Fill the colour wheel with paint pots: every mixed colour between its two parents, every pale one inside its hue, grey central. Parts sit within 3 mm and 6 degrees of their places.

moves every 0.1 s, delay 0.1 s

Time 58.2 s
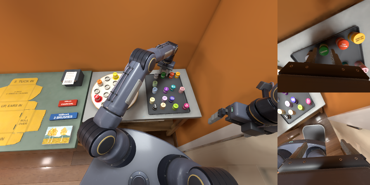C559 R580608276500600500593500462110e578539199 L547676397500600500589500455044e504587339 E522558

L499507500
hold
hold
L499499499501500500490
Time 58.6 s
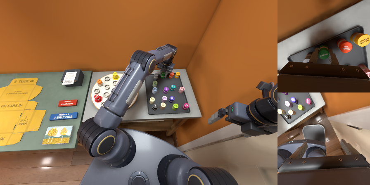C559 R580608276500600500593500462110e578539199 L547678397500600500589500455031e504589339 E522558

L499499499501500500490
L499499499500500500490
hold
hold
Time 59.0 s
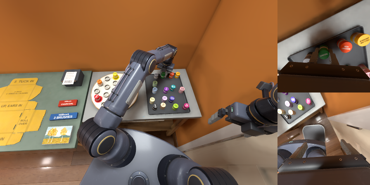C559 R580608276500600500593500462110e578539199 L547678397499600500589500455031e504588339 E522558

L499487500
L498474499
L494464497500499499500
L486462495
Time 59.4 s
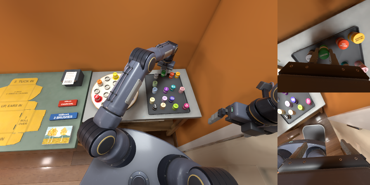C559 R580608276500600500593500462110e578539198 L546669396500600500590500456031e502582338 E522558

L471468492500498500500
L457480488
L450491486500497500500
L449497485499497500500
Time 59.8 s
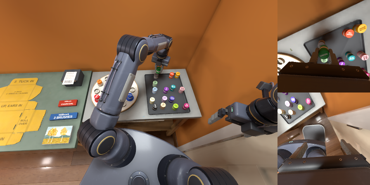C559 R580608276500600500593500462110e578539199 L530659392500600501591500459031e491565334 E522558

L448499485499497500500
L450499486500497501500
L451499486500497501500
L449500485500497500500
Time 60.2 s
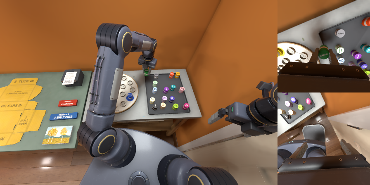C559 R580608276500600500593500462110e578539199 L508659386500600500593500463031e477555330 E522558

L449502485500497500500
L451505486500497500500
L459512488
L469518491500499500500
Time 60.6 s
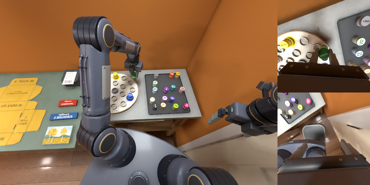C558 R580608276500600500593500462110e579539199 L488662381500600500594500466031e466550327 E522558

L483519495
L493517498
L499510499
L500503499
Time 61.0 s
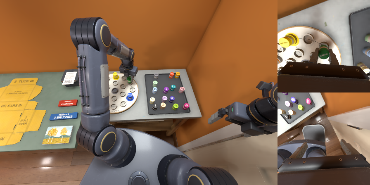C559 R580608276500600500593500462110e579539199 L483669379500600500594500467031e465552330 E522558

hold
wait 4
L501499499
hold
hold
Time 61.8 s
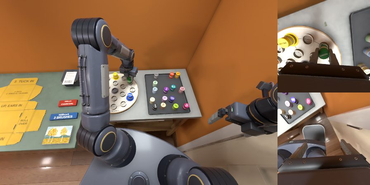C559 R580608276500600500593500462110e579539199 L483669379500600500594500467031e465552330 E522558

hold
L500502499
L500506499
L500510499
L500512499500500500513
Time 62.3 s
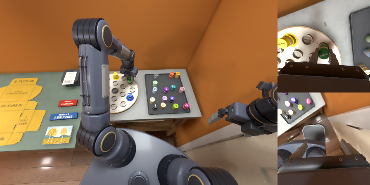C558 R580608276500600500593500462110e579539199 L484671379500600500594500467031e466554331 E522558

L500508499
hold
hold
hold
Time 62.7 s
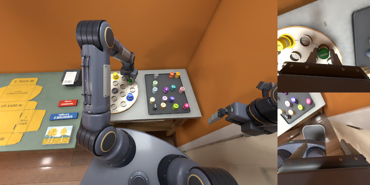C559 R580608276500600500593500462110e579539199 L484674379500600500594500467044e466555332 E522558

hold
L499485500
L503472499
L519473494500501500500
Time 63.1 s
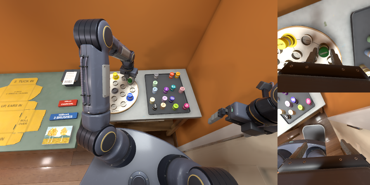C559 R580608276500600500593500462110e579539199 L484668379500600500594500467044e465552329 E522558

L536482489500504500500
L546491487500506500500
L549497486500506500500
L550499486500507500500
